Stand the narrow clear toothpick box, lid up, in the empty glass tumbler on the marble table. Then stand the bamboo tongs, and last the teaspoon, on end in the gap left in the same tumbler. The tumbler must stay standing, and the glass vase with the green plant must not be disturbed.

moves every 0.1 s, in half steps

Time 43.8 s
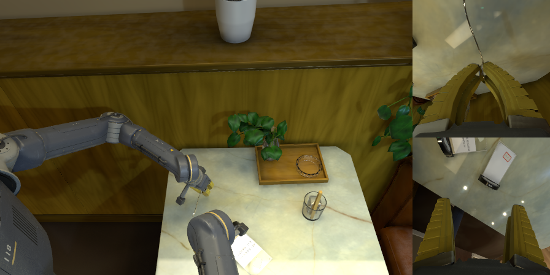C549 R491728324500600500553500415110e497656239 L481776419522594527414505551003e399721455

L550468494530502476500
L554466493530502476500
L556466494529504473500
L559466492529506473500
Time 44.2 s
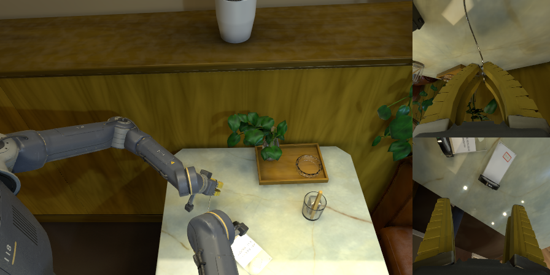C549 R491728324500600500553500415110e497656239 L493768418539580545417509555003e406722449

L563466492529508473500
L569462491528508475500
L572462490526510474500
L576462489524514474500
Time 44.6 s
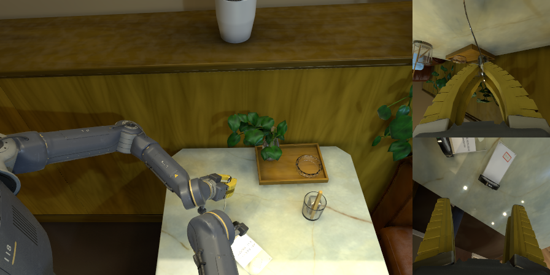C549 R491728324500600500553500415110e497656239 L507761416555560557422512562003e413721443

L580462490524518474500
L586464490524520476500
L591464489522520475500e544460484
L593464488521522477500
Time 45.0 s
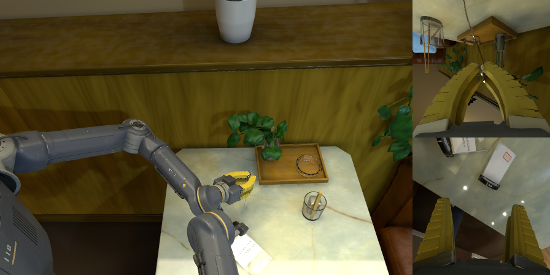C549 R491728324500600500553500415110e497656239 L526753414572538558434514573003e422715439

L595462489521524477500
L596462487519528478500
L596464487518528480500
L594466484518530482500
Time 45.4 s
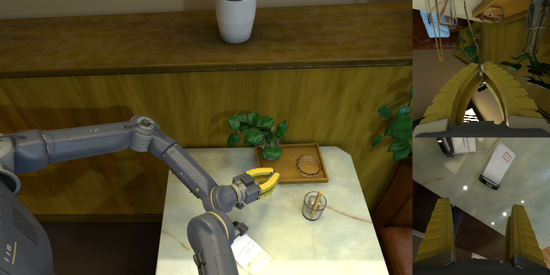C549 R491728324500600500553500415110e497656239 L547744411586517548450511586003e432707433

L593468482517532484500e540456470
L591470481514534488500e540454470
L587474480512536493500
L583482479510536495500
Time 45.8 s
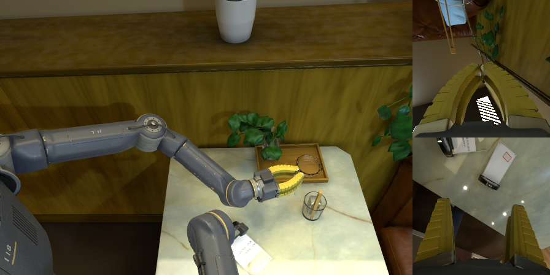C549 R491728324500600500553500415110e497656239 L566738406596503526473504596003e440698426

L572492482509532497500
L545514488507520498500
L517530499502508501500
L501528502
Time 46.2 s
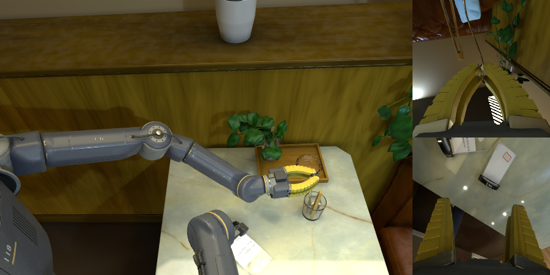C549 R491728324500600500553500415110e497656239 L577740403599500511489500599003e444699417

hold
hold
hold
hold
L498510499
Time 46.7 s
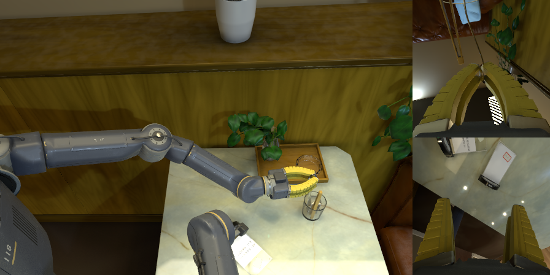C549 R491728324500600500553500415110e497656239 L577741404599500511489500599003e444700416

L496520499
L496526499
L500530500
L500538500
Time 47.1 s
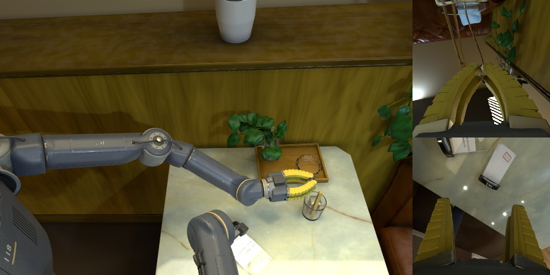C549 R491728324500600500553500415110e497656239 L576745403599500511489500599003e444703413

L500546500
L500552500
L502550499
L501540498500500500500
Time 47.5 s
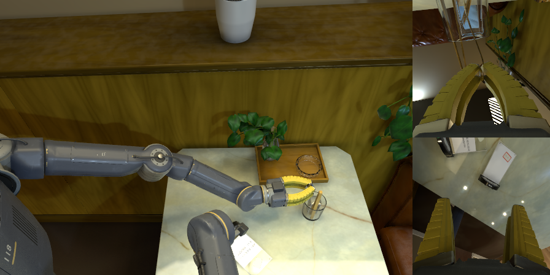C549 R491728324500600500553500415110e497656239 L576756403599500511489500599003e444711402

L500526500
L499512502
hold
hold
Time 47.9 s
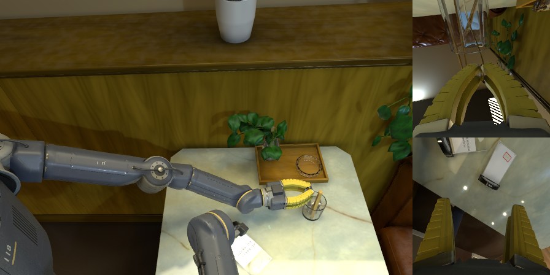C549 R491728324500600500553500415110e497656239 L576760403599500511489500599003e444715395

hold
L496504499
L492508500
L488508498
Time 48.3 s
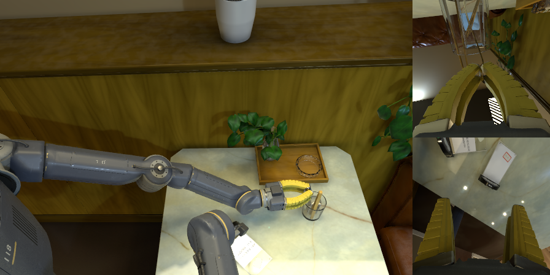C549 R491728324500600500553500415110e497656239 L575761403599500511489500599003e443715397

L486506498
L486504498
L487502500
hold
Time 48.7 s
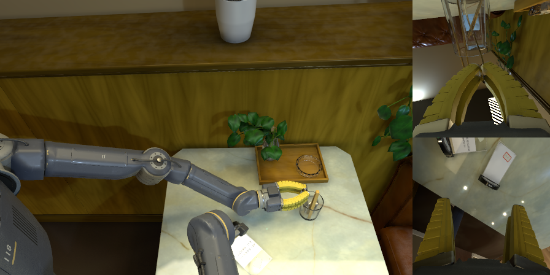C549 R491728324500600500553500415110e497656239 L572762403599500511489500599003e442714404

L498500499
hold
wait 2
L503502505499500504500
L507504511496500505500
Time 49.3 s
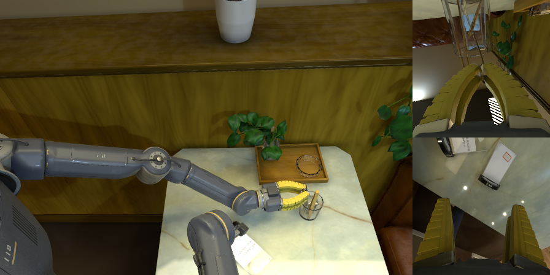C549 R491728324500600500553500415110e497656239 L572762403599500511489500599003e442714404

L510504515494500507500
L512504514494500507500
L511506514496500505500
L507508511499500504500
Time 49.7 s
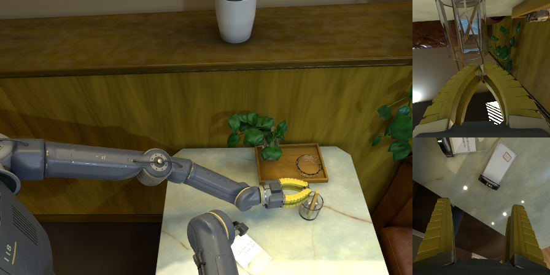C549 R491728324500600500553500415110e497656239 L575763406599505510489503599003e443714401

L505506506
L502502501498498501510
L500500500500498500507
L499498502500500500500
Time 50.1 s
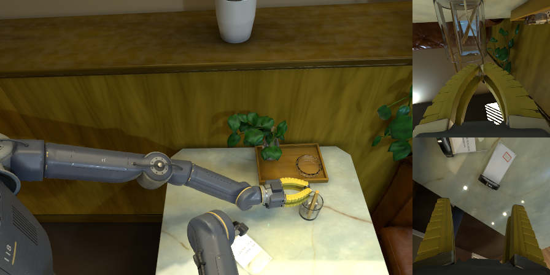C549 R491728324500600500553500415110e497656239 L575763407599506511489504599009e443714399

L500500500
hold
hold
L500500500500500500504
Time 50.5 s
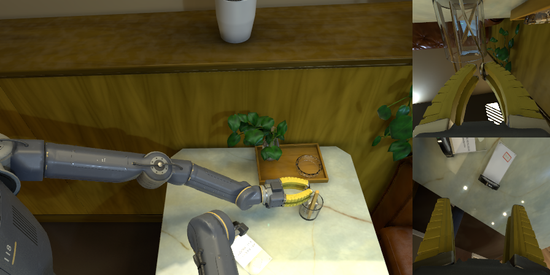C549 R491728324500600500553500415110e497656239 L575763407599506511489504599014e443714399

hold
L500500500500500500510
hold
hold
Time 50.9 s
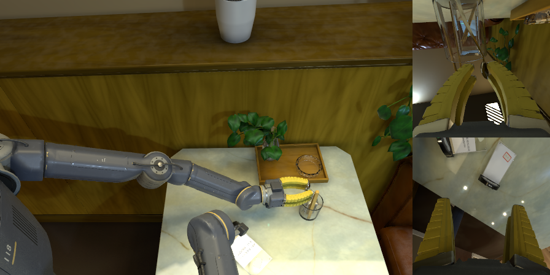C549 R491728324500600500553500415110e497656239 L575763407599506511489504599025e443714399

hold
L500500500500500500506
hold
hold
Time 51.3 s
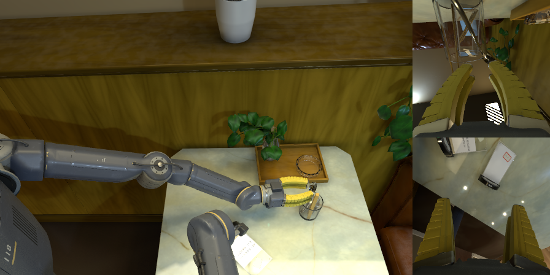C549 R491728324500600500553500415110e497656239 L575763407599506511489504599032e443714399

hold
L490496499
L478488498500500500538
L463474499e481466601
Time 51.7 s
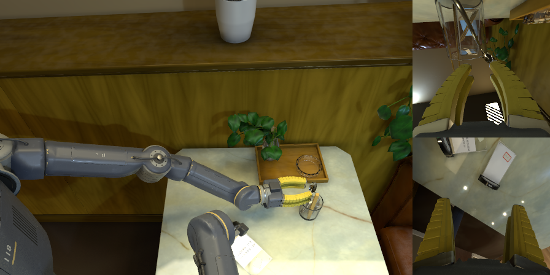C549 R491728324500600500553500415110e497656239 L573762407599507511489504599042e442712407

L454464495
L443456494
L437444494
L435442493
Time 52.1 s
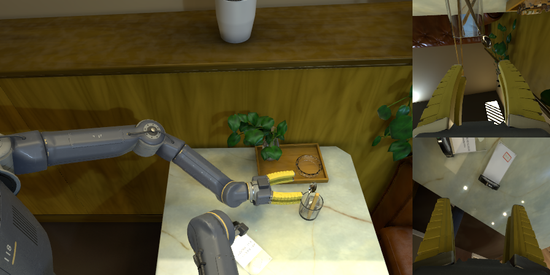C549 R491728324500600500553500415110e497656239 L561753405599507511488504599071e436704429

L442444493e469464570
L454458495e477472549
L470470497
L484486497
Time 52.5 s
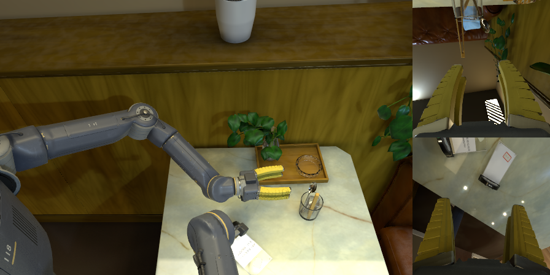C549 R491728324500600500553500415110e497656239 L551744404599507511489504599071e430699441

hold
hold
hold
hold
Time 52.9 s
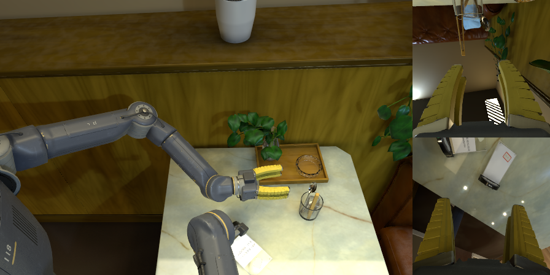C549 R491728324500600500553500415110e497656239 L551743404599507511489504599071e430698441

hold
hold
hold
hold
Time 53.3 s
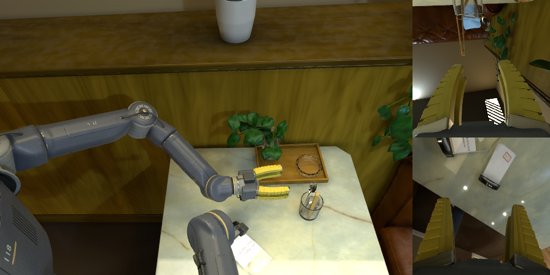C549 R491728324500600500553500415110e497656239 L551743404599506511489504599071e430698441

done
